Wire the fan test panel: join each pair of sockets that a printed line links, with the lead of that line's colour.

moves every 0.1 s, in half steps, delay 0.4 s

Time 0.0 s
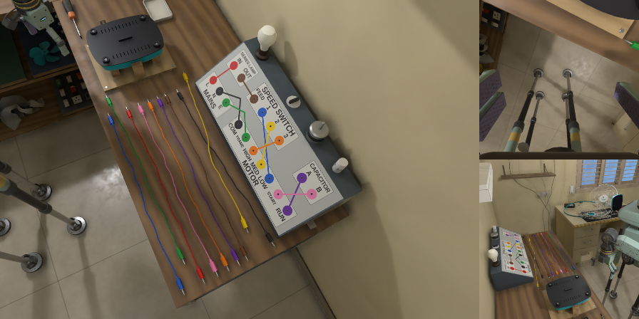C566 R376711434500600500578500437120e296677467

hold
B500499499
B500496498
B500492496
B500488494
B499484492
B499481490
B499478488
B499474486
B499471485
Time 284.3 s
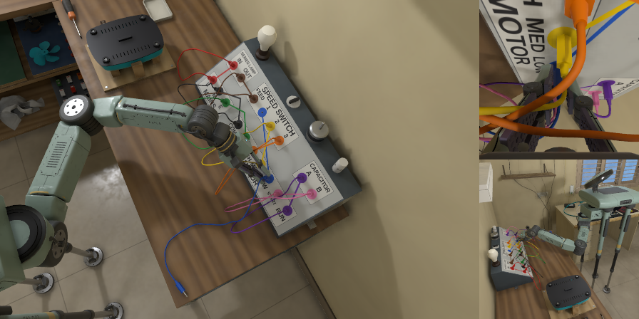C566 R540728338573561468568442545014e409713372

R489480489519484512500
R491482491515488510500
R495492495
hold
hold
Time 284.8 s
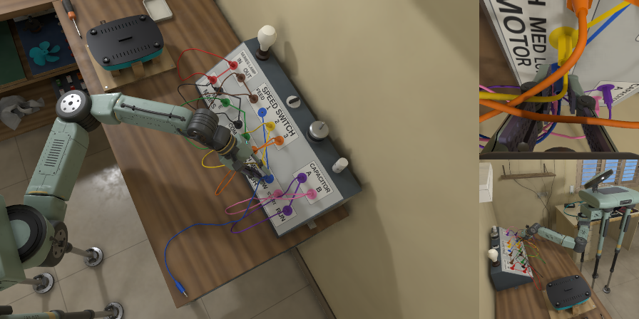C566 R540728338572565475568442545017e409706372

R500500500500500500482
hold
hold
hold
hold
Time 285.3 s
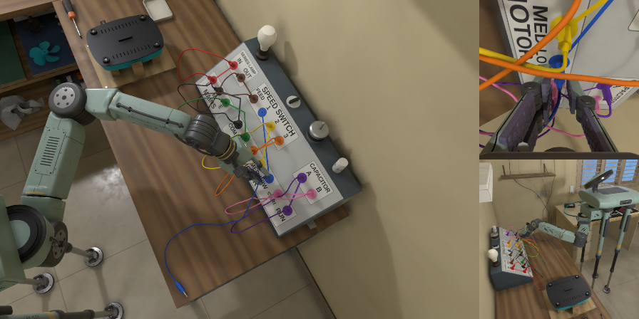C566 R538725337570569484568442545017e409698371

hold
hold
R504504500
R506510503
R507514505
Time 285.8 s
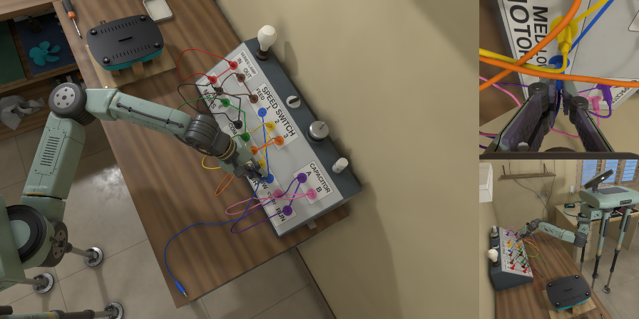C566 R538725337570569484568442545005e409698371

R509518505
R509518505
R509516505
R509518507
R509520507
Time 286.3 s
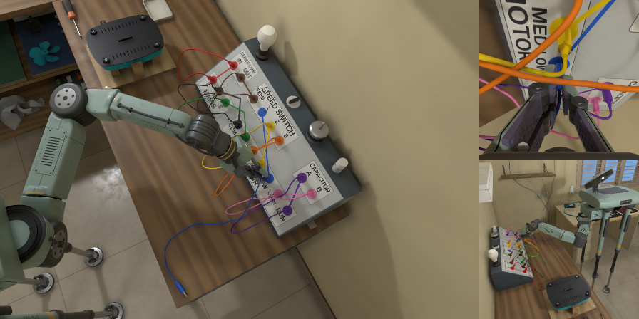C566 R539726337570569483568442545005e410699371

hold
hold
R505514505
R502508502
R500502500
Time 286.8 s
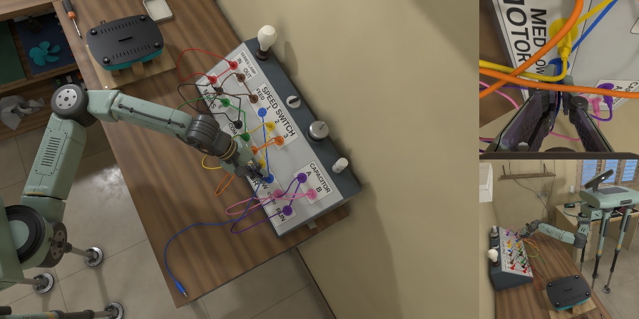C566 R539727337571568482568442545005e410700371

R498500500
hold
hold
R498498500500500502512
hold
hold
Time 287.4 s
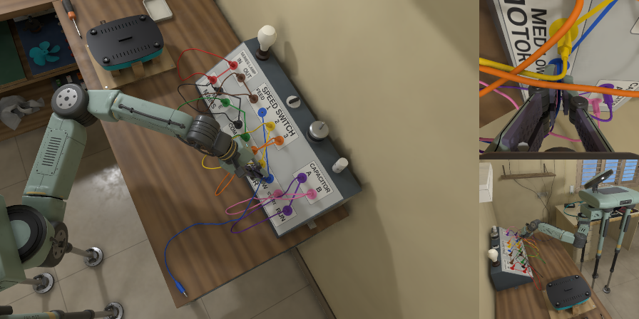C566 R539727337570569483568442545005e410700371

hold
hold
hold
R490490503
R471470507e472484501
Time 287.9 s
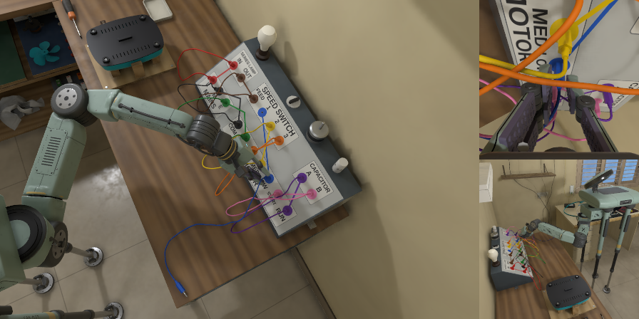C566 R539726337570570484568443545018e410699371

R453444505e456472499
R438420499500500500503e450466496
R439426489510510501500e456468495
R448448476526528501500e476476495
R462476465536542502500e496484496
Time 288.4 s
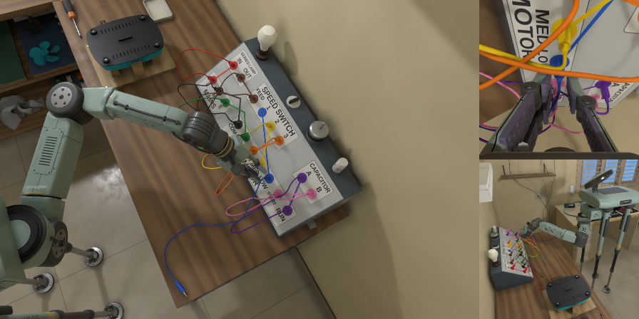C566 R535722338570570484568443546018e408698371

R466490460540548505500e506488497
R468496460540550505500e508488497
R469498458538550502500
R465500454538552502500
R461502451536552502500
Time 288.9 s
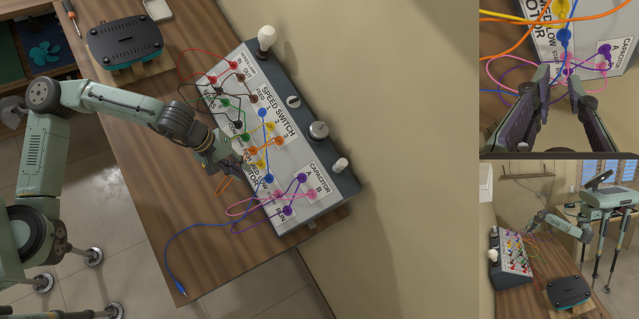C566 R521708332566574483576437518021e399691370

R460504447534552504500e510492497
R460504447534552504500e515488496
R460504445532554502500e514492498
R458504443530556502500e518496498
R458506443528556503500e523496497
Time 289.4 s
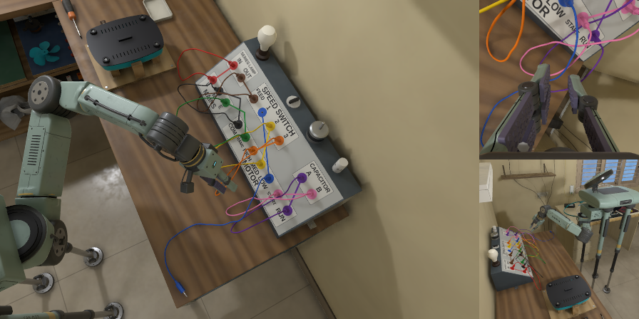C566 R512708320556581482571442460021e401689369

R460506443528556503500e529496495
R462508443526558503500e533498496
R466508444524558501500e537502496
R468512444522560501500e541504495
R470512446522560503500e545502493
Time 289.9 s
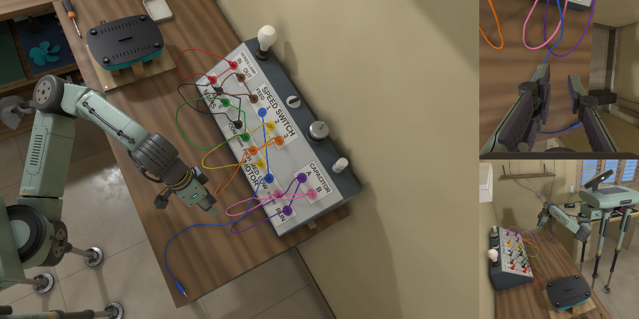C566 R501709305544588481540462417021e405687369

R474514447520560502500e550500490
R478514449518558502500
R480516447518560500500
R480518449516562500500
R482520450514562502500
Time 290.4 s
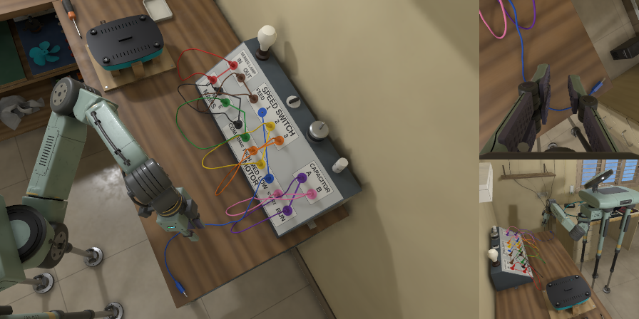C566 R492712290533592480489483402021e415687367

R485522452512560501500e557512480
R486524450510560501500e555510478
R485526452508558501500
R487536454506546501500
R489550456504530498500
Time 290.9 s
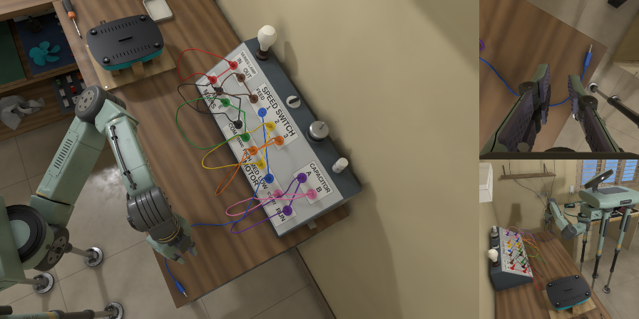C566 R486717277520596479438496422021e430689364

R490558467502514500500
R492558481500506500500
R497542492e500514504
R498518498e496504504
R500504500
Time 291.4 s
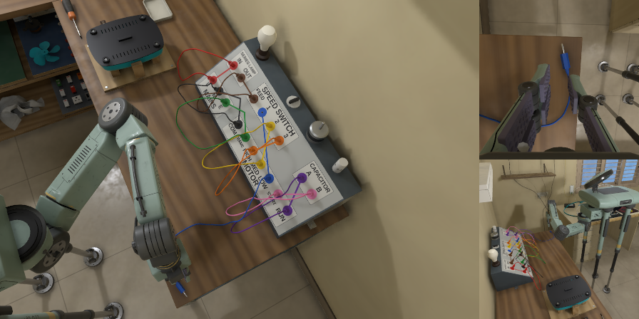C566 R483727264511597479412500453021e444694358

hold
hold
R500504498500490500500
R501510494500480500500
R501516494500474500500
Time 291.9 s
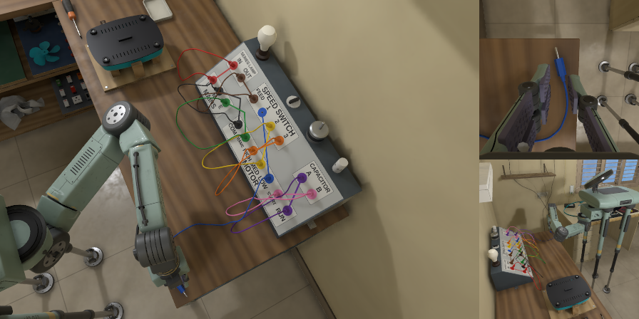C566 R482734263511597479411500454021e445697358

R501522494500472500500
R501530494500478500500
R501536492500488500500
R501538494
R498534496e502510502
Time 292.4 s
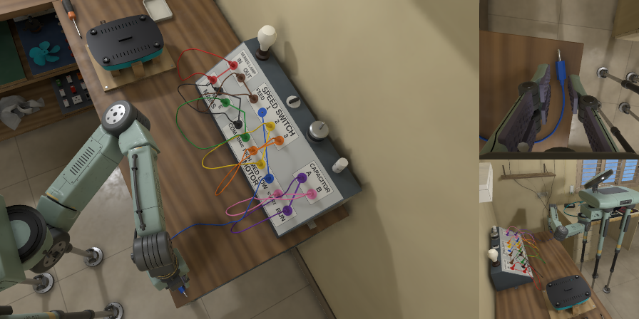C566 R483737262514597481419500442021e445696358

R498526498e500506502
R500518500e498504504
R500512500
R500504500
R500502500500500500488
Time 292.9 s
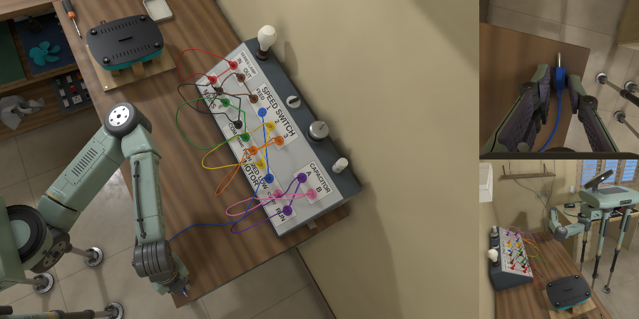C566 R483746260515597482424500435021e447697357

hold
hold
hold
hold
hold
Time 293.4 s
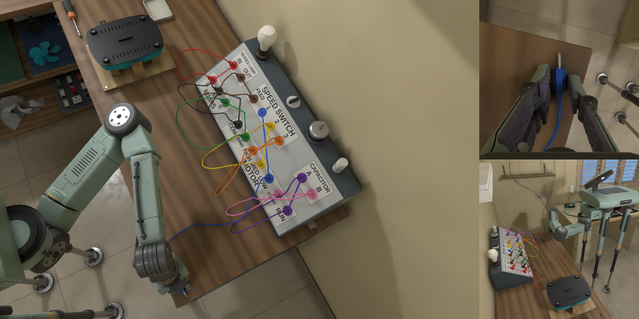C566 R483748260516597482424500435020e446697357

hold
R500502500500500500490
hold
hold
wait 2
R500474504
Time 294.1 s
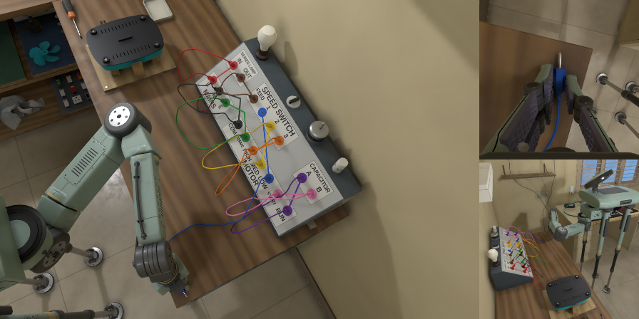C566 R483748260516597482424500435013e446697357

R503446512
R509426539506502497500
R514420566515506492500
R519420593530514485500e450450512
R523428609545522481500e449444508
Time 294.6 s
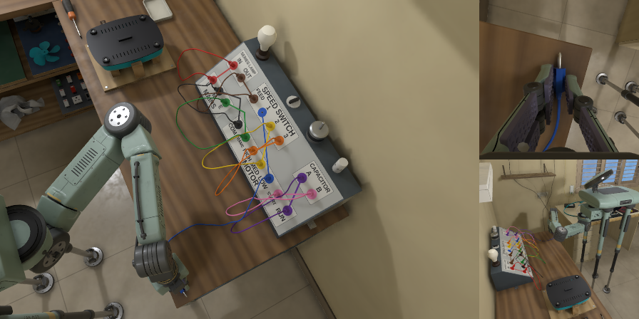C566 R483746261516597482424500435013e446697357

R527436616553524480500e449446506
R529444616555524480500e449456506
R530446618556524482500e447462506
R532448619556522484500e447470506
R534450621560522487500e445472506
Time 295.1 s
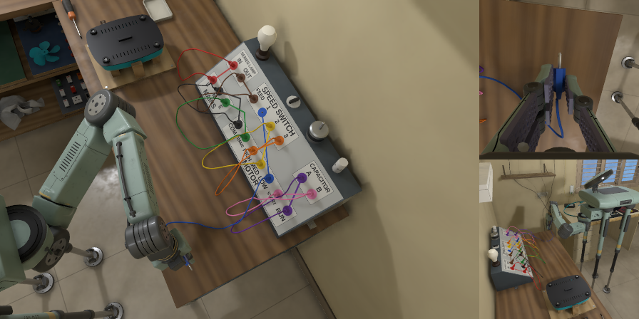C566 R487726280525597499419520445013e435687361

R538452623562520489500e443476505
R542458624561518491500e443478503
R546460624561518493500e445480502
R550464623561516493500e450480498
R554468625563514495500e463502506
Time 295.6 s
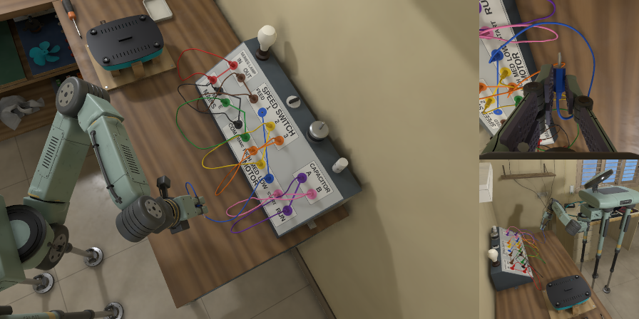C566 R495712310542583537416551482013e421678363

R558474628563512497500e482532516
R558480622559508497500e493546521
R560486622559506499500e502552520
R561494616554504500500e502542516
R561508602540504501500
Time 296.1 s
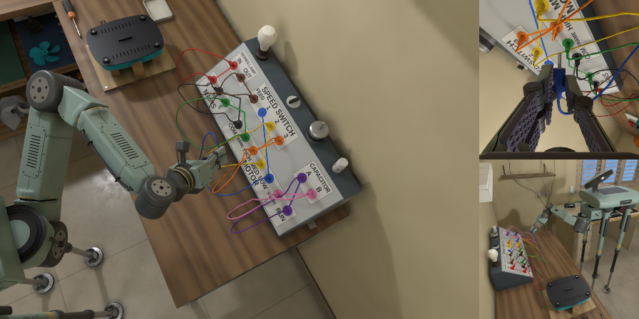C566 R507702343553551567419553524013e408675363

R558520589528502499500
R549534566
R543544547
R537546530
R526542515
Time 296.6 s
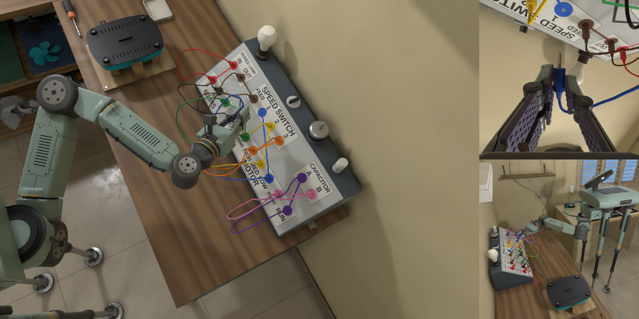C566 R523699374556516581420536549013e409685368

R513524506
R506508501
R502502500
hold
hold
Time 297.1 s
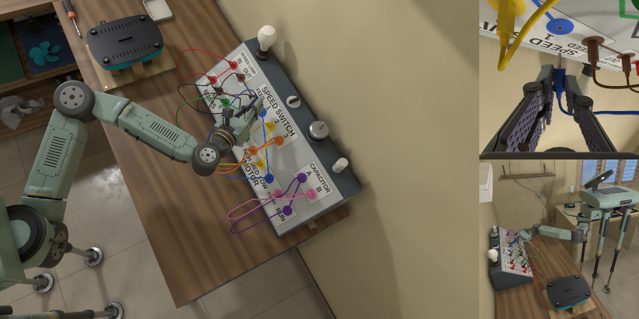C566 R533708386557511582420534551013e415692369

hold
R502508498
R504518498
R506520499
R506514499
R504512498
